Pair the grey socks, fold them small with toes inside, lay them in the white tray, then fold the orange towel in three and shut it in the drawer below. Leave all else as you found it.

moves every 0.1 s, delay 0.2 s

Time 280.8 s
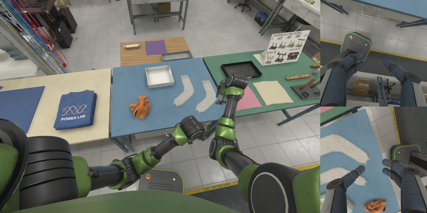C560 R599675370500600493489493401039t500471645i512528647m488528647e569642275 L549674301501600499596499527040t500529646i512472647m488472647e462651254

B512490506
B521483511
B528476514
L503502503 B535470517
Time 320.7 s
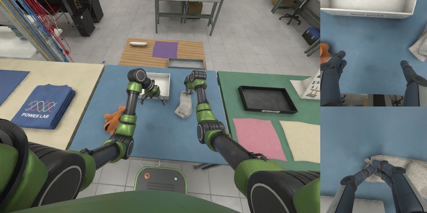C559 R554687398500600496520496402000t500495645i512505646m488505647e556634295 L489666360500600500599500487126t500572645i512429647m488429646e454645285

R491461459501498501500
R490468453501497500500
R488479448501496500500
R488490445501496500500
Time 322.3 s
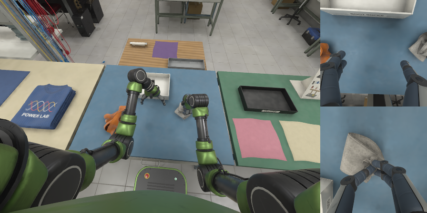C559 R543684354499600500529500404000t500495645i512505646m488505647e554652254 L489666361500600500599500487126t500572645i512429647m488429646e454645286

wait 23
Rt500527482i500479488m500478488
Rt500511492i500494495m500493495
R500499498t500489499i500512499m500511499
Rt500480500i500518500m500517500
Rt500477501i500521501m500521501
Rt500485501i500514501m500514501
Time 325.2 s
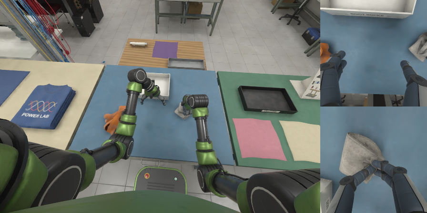C559 R543685354499600500529500404001t500492644i512509645m488509645e555652254 L489666361500600500599500487126t500572645i512429647m488429646e454645286

Rt500494501i500506501m500506501
Rm500501500
Rt500501500
R500500498i500499500
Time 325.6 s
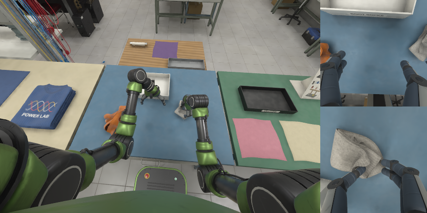C559 R543685354499600500529500404036t500473646i512526647m488525647e555652254 L489666361500600500599500487126t500572645i512429647m488429646e454645286

R501500496
R501499495
R501499493
R499499490
R498500487
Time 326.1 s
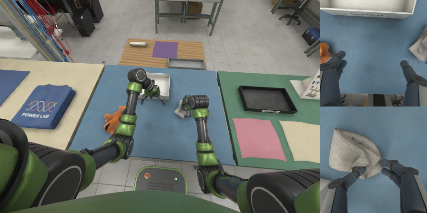C559 R543685352499600500529500404034t500474645i512525647m488525646e555652252 L489666361500600500599500487126t500572645i512429647m488429646e454645286

R496500483500499500500
R496500481
R495500479500498500500
R495500479500498500500
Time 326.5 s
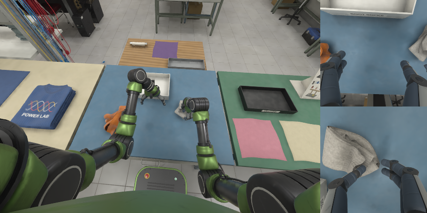C559 R542685347499600500530500404034t500474645i512525647m488525646e555653248 L489666361500600500599500487126t500572645i512429647m488429646e454645286

R495500479500498500500
R495500479500498500500
R496499480500498500500 L501499500501501500500
R496495480500498500500 L505501501501503500500
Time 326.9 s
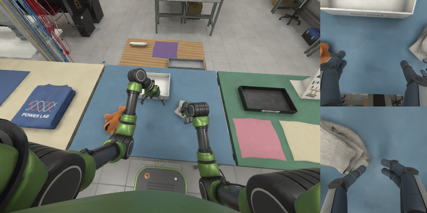C559 R541685340499600500532500405034t500474645i512525647m488525646e555653241 L489666361500600500599500487126t500572645i512429647m488429646e454645286

R496487482501498500500 L511503505500506500500
R498478485501498500500 L518506509500510500500
R502471489 L525507513500513500500
R511469493500498500500 L526508514501514500500
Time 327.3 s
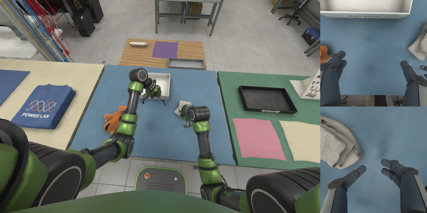C559 R539681334499600501534501406034t500474645i512525647m488525646e556653236 L492668363500600500598500480126t500572645i512429647m488429646e456644288

R525471498499494500500 L521506511501511500500
R539477502499489500500 L513504506500508500500
R550481505499484499500 L506501502
R555484506500481499500 L502500500
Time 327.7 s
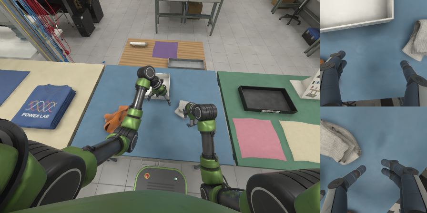C559 R546671333499600500540501408034t500474645i512525647m488525646e556653238 L500670367500600500594500467126t500572645i512429647m488429646e459641294

R558485507500479499500
R557486507500478500500
R556487507500479500500
R549488506500481500500
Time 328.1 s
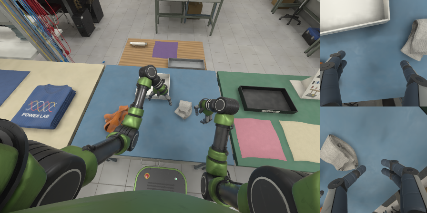C559 R566666335500600500561501421034t500474645i512525647m488525646e558653248 L501670367500600500594500465126t500572645i512429647m488429646e460640294

R538491505500486499500
R524493503500490499500
hold
hold
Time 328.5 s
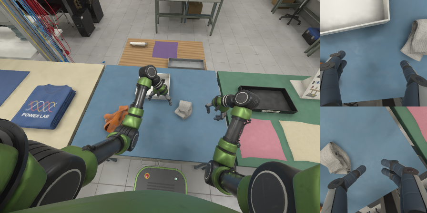C559 R581663337500600501575501434034t500474645i512525647m488525646e564651257 L500670367500600500594500465126t500572645i512429647m488429646e459640294

R500499499
hold
hold
L506500499
L514501499
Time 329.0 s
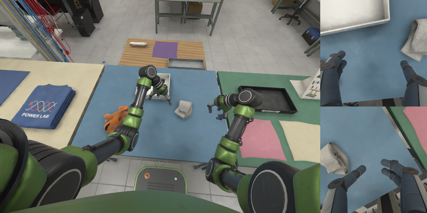C559 R582663337500600500576500435034t500474645i512525647m488525646e564651258 L501670367500600500594500465126t500572645i512429647m488429646e460640294

L528502499501501499500
L539504499501502499500
L548504499
L552505499500502500500
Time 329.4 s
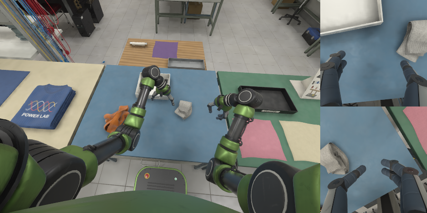C559 R582663337500600500576500435034t500474645i512525647m488525646e564651258 L509671367500600501593500464126t500572645i512429647m488429646e463639295

L554505499500502500500
L554505499500502500500
L553505499500502499500
L551506499500502499500
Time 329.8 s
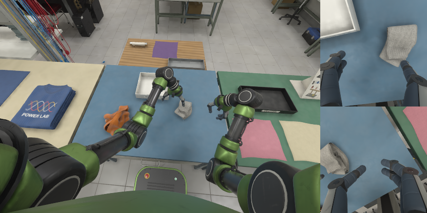C559 R582663337500600500576500435034t500474645i512525647m488525646e564651258 L527673367500600500593500462126t500572645i512429647m488429646e471635298

L544511499501502499500
L534516499501502499500
L520523499
L509528499
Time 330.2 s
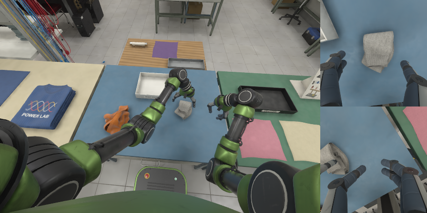C559 R582663337500600500576500435034t500474645i512525647m488525646e564651258 L543677367500600500592500460126t500572645i512429647m488429646e480629301

L502531498
L500530499
L499524499
L499518499500500500500
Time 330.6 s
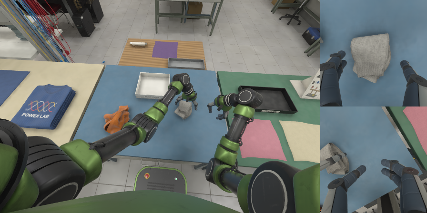C559 R582663337500600500576500435034t500474645i512525647m488525646e564651258 L546687367500600500591500459126t500572645i512429647m488429646e481628302

L499509499
hold
hold
L499499499
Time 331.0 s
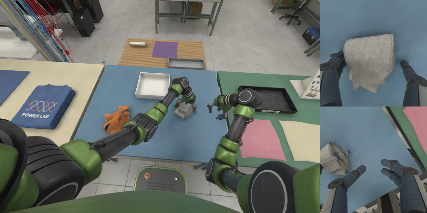C559 R582663337500600500576500435034t500474645i512525647m488525646e564651258 L546692367500600500591500459126t500572645i512429647m488429646e481628302

hold
Lt500492500i500504499m500506500
Lt500483502i500512502m500516503
Lt500466505i500523505m500523505
Lt500466502i500523504m500523503
Lt500468499i500523502m500523501
Lt500467494i500523500m500523499
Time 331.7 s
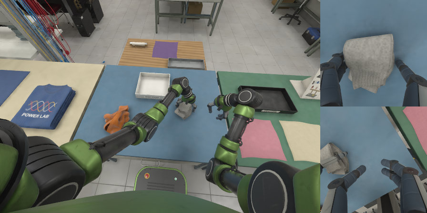C559 R582663337500600500576500435034t500474645i512525647m488525646e564651258 L546692367500600500591500459088t500549649i512443650m488445650e481628302

Lt500473495i500523499m500523498
Li500523498m500522497
Lt500494500i500522496m500518497
Li500522494m500517497
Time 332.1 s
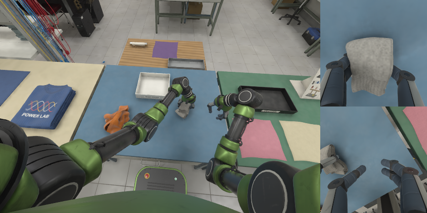C559 R582663338500600500576500435034t500474645i512525647m488525646e564651258 L546692367500600501591500460026t500513645i512467651m488472649e482628302

Li500521493m500512498
Lt500499500i500517496
Li500509499
Li500505500
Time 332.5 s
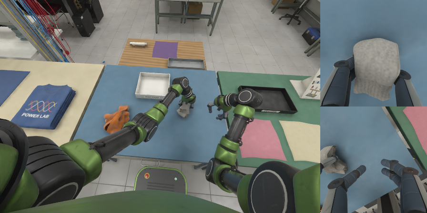C559 R582663337500600500576500435034t500474645i512525647m488525646e564651258 L546692367500600500591500459012t500514647i512485647m488484648e481628302

Li500504499
L499499499
L499496499
L498490500
L496480502
L495471503
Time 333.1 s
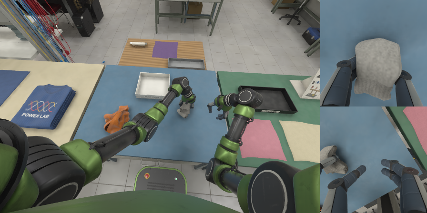C559 R582663337500600500576500435034t500474645i512525647m488525646e564651258 L546692367500600500591500459013t500515647i512486648m488485648e481628302

L494466503
L495466503
L495471503
L496479502
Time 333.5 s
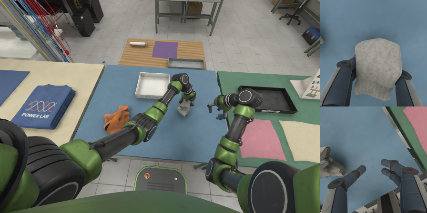C559 R582663337500600500576500435034t500474645i512525647m488525646e564651258 L545682368500600500591500459013t500515647i512486648m488486648e480628302

L497488501
hold
L499498499
hold
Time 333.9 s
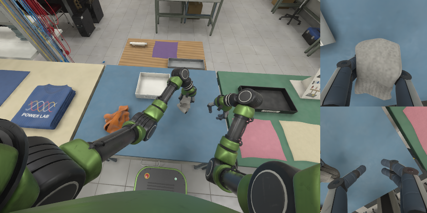C559 R582663337500600500576500435034t500474645i512525647m488525646e564651258 L544676369500600500591500459013t500515647i512486648m488486648e480627303

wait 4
L498499499
hold
hold
hold
L495495502500498500500
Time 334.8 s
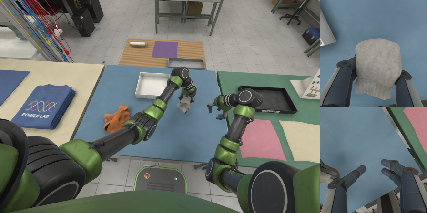C559 R582663337500600500576500435034t500474645i512525647m488525646e564651258 L544676369500600500591500459013t500515647i512486648m488486648e480628303

L490491507501496500500
L482484515502493501500
L474479522503491501500
L466478529503489501500
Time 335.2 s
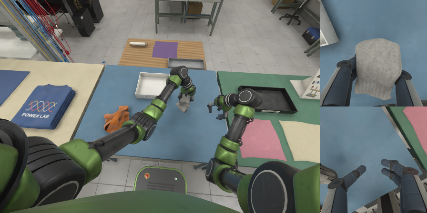C559 R582663337500600500576500435034t500474645i512525647m488525646e564651258 L541673371500600501593500463013t500515647i512486648m488486648e479628304

L461481534503488500500
L458486536503487500500
L456490538504487500500
L455493538504487500500
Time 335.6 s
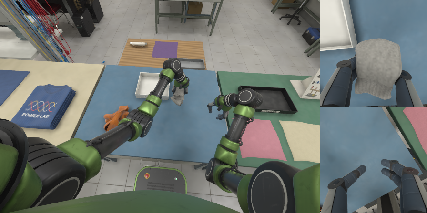C559 R582663337500600500576500435034t500474645i512525647m488525646e564651258 L529667382499600504597502477012t500515647i512486648m488486648e474627308

L454495539504487500500
L454498538504487500500
L453501538505486499500
L453503537505485499500
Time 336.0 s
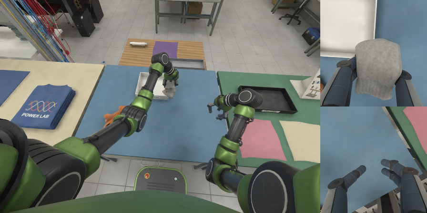C559 R582663337500600500576500435034t500474645i512525647m488525646e564651258 L513665397498600508600502492012t500515647i512486648m488486648e468624313

L454505537505485499500
L459509534504487499500
L465516529504489499500
L476525521
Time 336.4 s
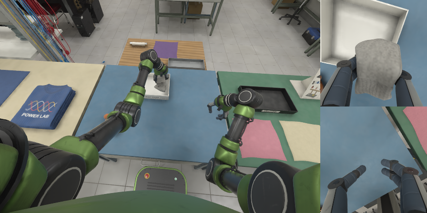C559 R582663337500600500576500435034t500474645i512525647m488525646e564651258 L498667410498599513600501510012t500515647i512486648m488486648e462622317

L485531514502496500500
L492535508
L496535504
L499533502
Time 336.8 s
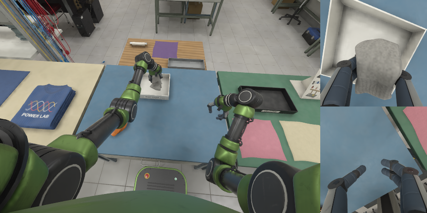C559 R582663337500600500576500435034t500474645i512525647m488525646e564651258 L491679417497599515599500516012t500515647i512486648m488486648e459619320

L500530501
L500523500
L499515500
L499508499
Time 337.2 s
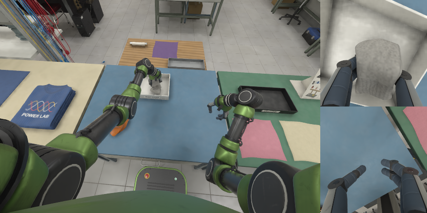C559 R582663337500600500576500435034t500474645i512525647m488525646e564651257 L491689418497599515599500516012t500515647i512486648m488486648e459616322

hold
hold
hold
hold
hold
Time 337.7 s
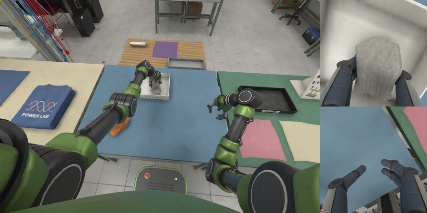C559 R582663337500600500576500435034t500474645i512525647m488525646e564651258 L491690418497599515599500516012t500515647i512486648m488486648e459615323

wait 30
Lt500510499i500490499m500489499
Lt500518499i500487500m500486500
Lt500532503i500477504m500477504
Lt500533501i500477502m500477502
Lt500528499i500477501m500477501
Lt500524497i500477498m500477499
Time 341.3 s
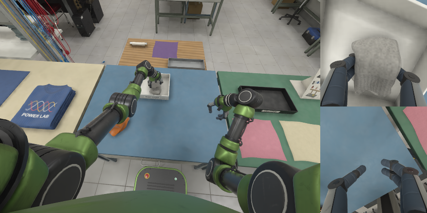C559 R582663337500600500576500435034t500474645i512525647m488525646e564651258 L491690418497599515599500516060t500544649i512465651m488467650e459615323

Lt500517498i500477497m500477498
Lt500513498i500480496m500480497
Lt500512497i500485497m500484497
Lt500512497i500489498m500488498
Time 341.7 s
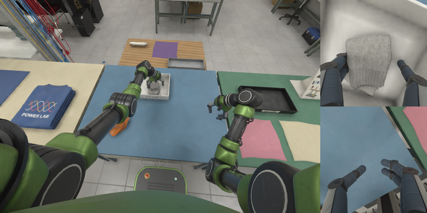C559 R582663337500600500576500435034t500474645i512525647m488525646e564651258 L491691418497599515599500516111t500569646i512439648m488441648e459615323

Lt500510497i500492499m500491499
Li500493499m500492499
Li500493498m500492498
Li500493498m500492498
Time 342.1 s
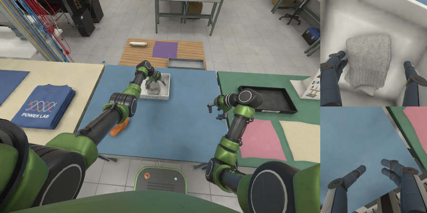C559 R582663337500600500576500435034t500474645i512525647m488525646e564651258 L491691418497599515599500516126t500581643i512427646m488427646e459615323

Lm500495498
L500498499
hold
hold
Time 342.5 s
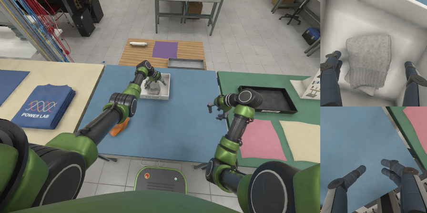C559 R582663337500600500576500435034t500474645i512525647m488525646e564651258 L491691418497599515599500516126t500581643i512420644m488420644e459615323

L500498498
hold
hold
hold
L500495498
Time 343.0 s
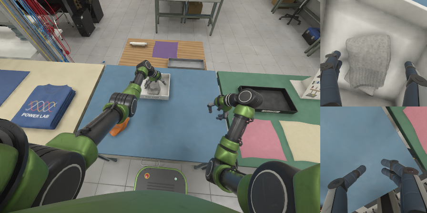C559 R582663337500600500576500435034t500474645i512525647m488525646e564651258 L491690418497599515599500516126t500581643i512420644m488420644e460615323

L499490498
L499481498
L499474498
L499469499
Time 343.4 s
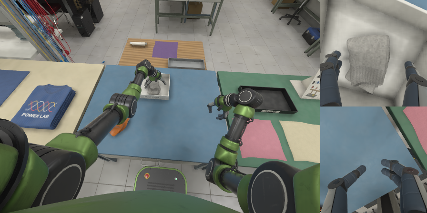C559 R582663337500600500576500435034t500474645i512525647m488525646e564651257 L491688418497599515599500516126t500581643i512420644m488420644e459616322

L499469499
L499474499
L499481498
hold
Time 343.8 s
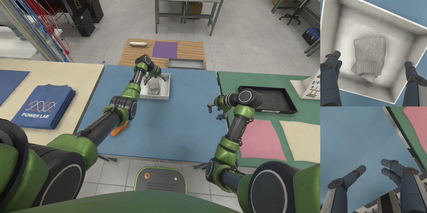C559 R582663337500600500576500435034t500474645i512525647m488525646e564651258 L491678418497599516599500516126t500581643i512420644m488420644e459618321

L500495499
hold
hold
hold
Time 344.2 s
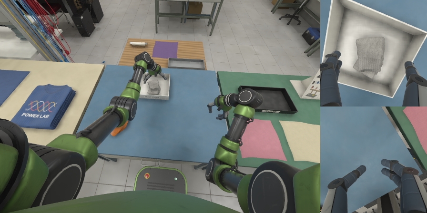C559 R582663337500600500576500435034t500474645i512525647m488525646e564651258 L491675418497599515599500516126t500581643i512420644m488420644e459618321

Lt500494503i500506503m500506503
Lt500492502i500508503m500509503
Lt500480506i500521507m500522507
Lt500471507i500523506m500523506
Lt500470505i500524505m500523505
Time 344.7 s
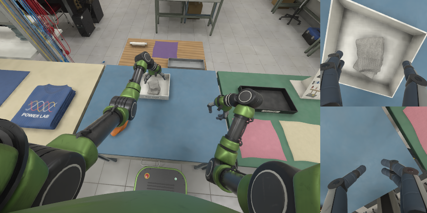C559 R582663337500600500576500435034t500474645i512525647m488525646e564651258 L491675418497599515599500516126t500572646i512429647m488430647e459618321

Lt500475502i500522503m500523503
Lt500482499i500518501m500518501
Lt500486497i500514500m500514500
Lt500488496i500510498m500509498
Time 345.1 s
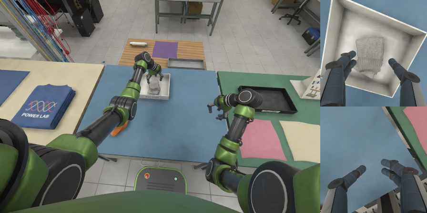C559 R582663337500600500576500435034t500474645i512525647m488525646e564651258 L491675418497599515599500516066t500540651i512456653m488457653e459618321

Lt500490496i500507498m500507498
Li500507497m500506497
Li500507497m500507497
Li500507497m500507497
